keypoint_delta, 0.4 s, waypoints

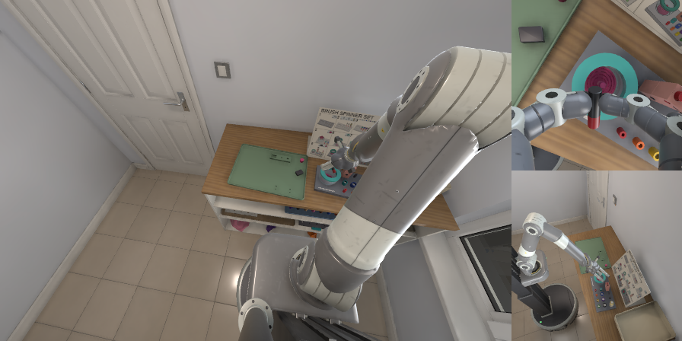R 387 698 503, 1 92 38, 96 -12 27, 6, tips 0 -17 158, 30 108 171, 0 12 160, -30 94 176. Base. Camera 1724, 0 83 56, 100 0 0

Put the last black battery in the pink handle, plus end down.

R603511479444447565430450568t500506497i500501499m500492495r500500500 B500500500
